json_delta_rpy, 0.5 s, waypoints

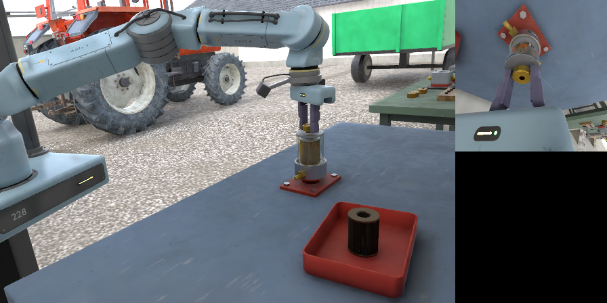R 692 297 138, -1 0 -100, -72 69 0, 28. Base. Camera 850 -453 324, -41 86 -30, 91 40 -9

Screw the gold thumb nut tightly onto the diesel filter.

{"arm": {"position": {"x": 14.5, "y": 4.3, "z": -0.2}, "rotation": {"roll": 0.0, "pitch": -0.6, "yaw": -57.8}, "grip": 0.00}, "base": {"forward": 0.1, "left": 0.0, "turn_left": 0.0}}
